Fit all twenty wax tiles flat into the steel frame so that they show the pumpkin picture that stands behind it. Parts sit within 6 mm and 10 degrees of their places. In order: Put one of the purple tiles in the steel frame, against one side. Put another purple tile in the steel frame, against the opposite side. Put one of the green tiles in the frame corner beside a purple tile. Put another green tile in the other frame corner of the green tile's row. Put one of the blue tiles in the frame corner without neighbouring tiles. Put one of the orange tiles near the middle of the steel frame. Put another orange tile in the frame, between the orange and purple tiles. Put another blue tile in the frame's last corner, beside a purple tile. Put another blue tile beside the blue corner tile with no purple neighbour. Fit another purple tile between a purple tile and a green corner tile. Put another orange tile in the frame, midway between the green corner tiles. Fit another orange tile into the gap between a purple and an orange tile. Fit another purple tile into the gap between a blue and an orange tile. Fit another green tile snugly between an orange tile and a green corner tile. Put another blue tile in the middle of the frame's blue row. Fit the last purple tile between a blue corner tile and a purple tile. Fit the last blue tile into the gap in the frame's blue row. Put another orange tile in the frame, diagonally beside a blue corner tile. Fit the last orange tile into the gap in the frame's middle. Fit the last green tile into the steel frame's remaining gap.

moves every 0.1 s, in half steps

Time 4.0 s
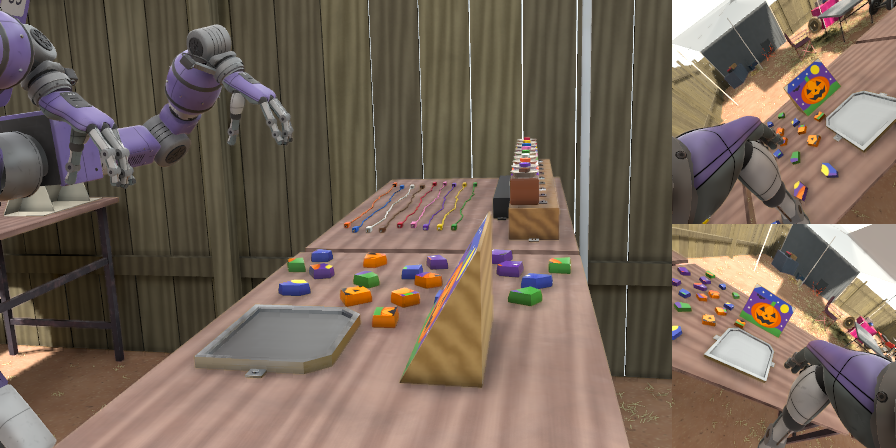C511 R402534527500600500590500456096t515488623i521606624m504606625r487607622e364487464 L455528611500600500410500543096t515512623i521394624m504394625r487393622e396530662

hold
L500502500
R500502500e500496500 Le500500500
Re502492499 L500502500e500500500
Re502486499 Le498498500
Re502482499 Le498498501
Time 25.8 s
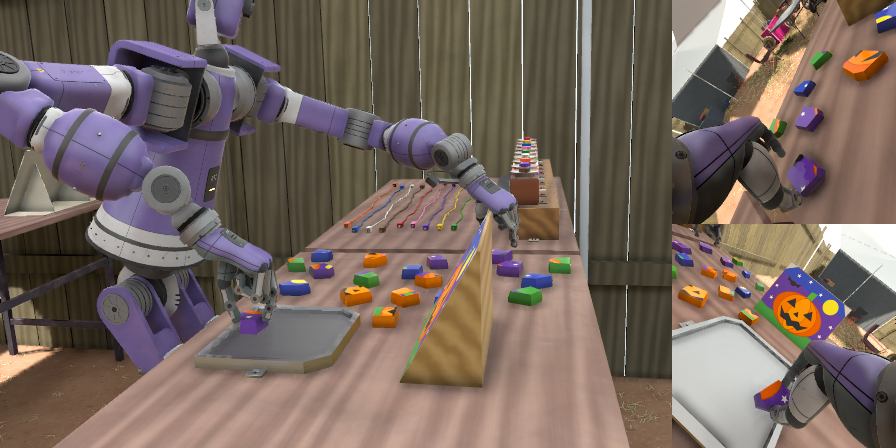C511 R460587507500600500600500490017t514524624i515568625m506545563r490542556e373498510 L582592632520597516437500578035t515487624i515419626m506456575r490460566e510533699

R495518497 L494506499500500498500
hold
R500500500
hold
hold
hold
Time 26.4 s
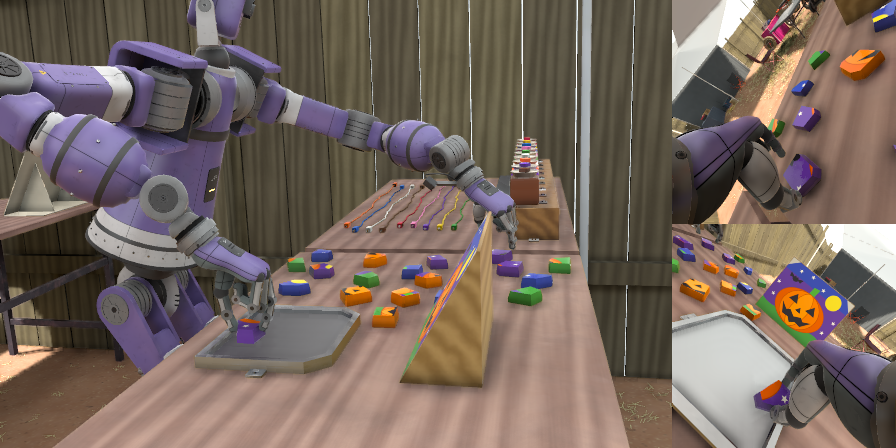C511 R459589507500600500600500490017t514524624i515568625m506545563r490542556e374498510 L582593632521597516437501578035t515487624i515419626m506456575r490460566e510533699

R502500500
hold
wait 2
R500506502
R501512502
R501518502500498500500
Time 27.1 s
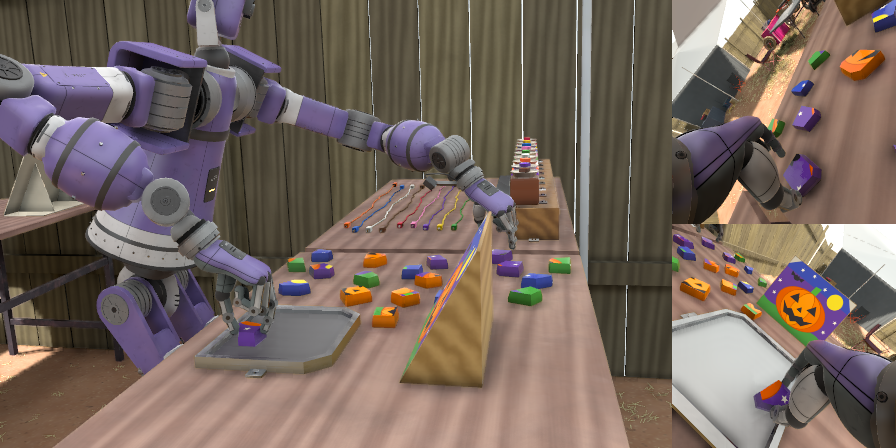C511 R460591507500600500600500491017t514524624i515568625m506545563r490542556e374499509 L582593632521597516437501578035t515487624i515419626m506456575r490460566e510533699

R500520500
R498520500
R500518500
R500514500
R500510500t500510498i502490498r500501500
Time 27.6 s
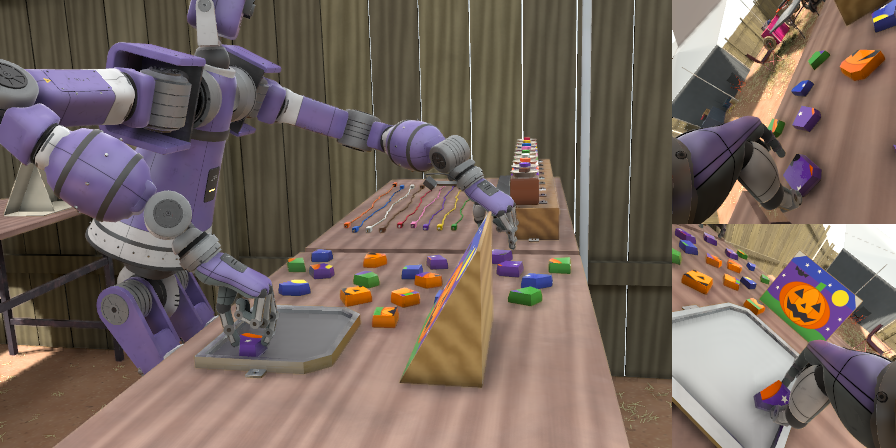C511 R459595507500600500600500491017t514524624i515568625m506545563r490542556e376502508 L582593632521597516437501578035t515487624i515419626m506456575r490460566e510533699

R500506498t500503499i501497499r500501500
Rt500499500i500501500r500499500
R500502500t500499500r500499500
Rt500498500i499502500
Rt500498500i500502500
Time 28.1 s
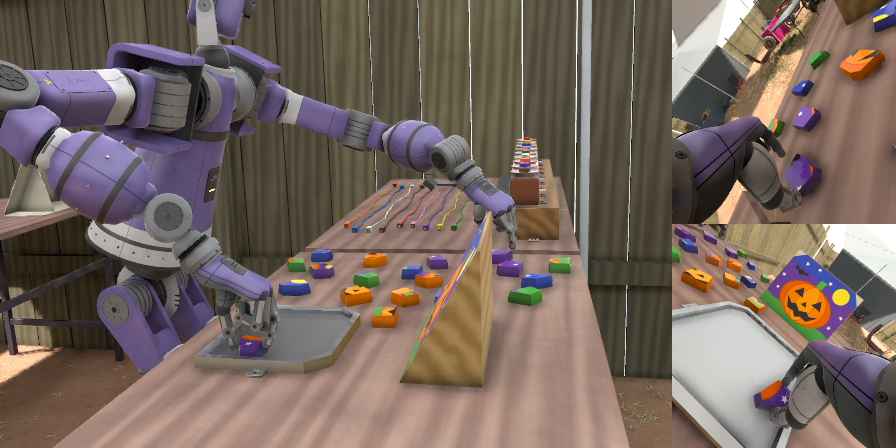C511 R459596507500600500600500491021t514521624i514571626m506545563r490542556e376502508 L582593632521597516437501578035t515487624i515419626m506456575r490460566e510533699

Rt500497500i500502500
Rt500499500i500502500m500499503r500499503 L500500500500500502500
Rt501500500m500499507r500499505 L500500500497498505500
Rm500498507r500499505 L500500500494496509500
Ri501500500m500500506r500499506 L500502500488494514500
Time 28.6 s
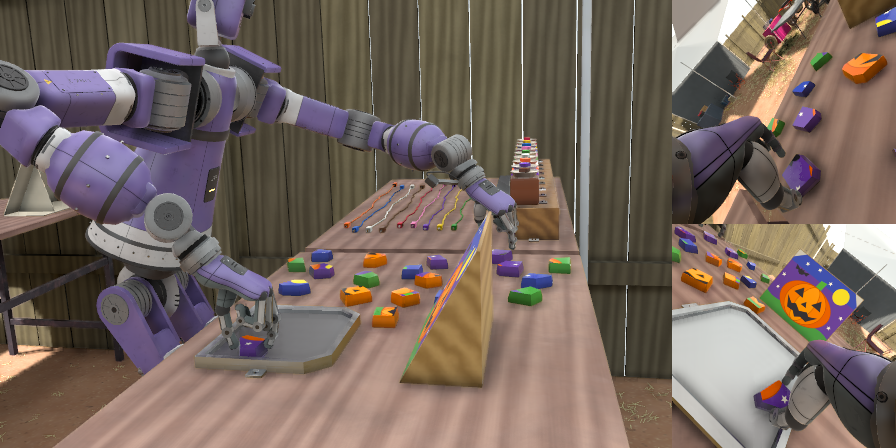C511 R459596507500600500600500491023t515520624i514573626m506543570r490541561e376502508 L582593632516598513436500576035t515487624i515419626m506456575r490460566e510533699

Rm500500502r500499505 L500502498485492517500
Rm500500502 L500504500485492519500
Rm500500502r500500502 L500506500485492517500
Rm500500502 L500516500488494514500
Rm500501502 L500522500491496510500
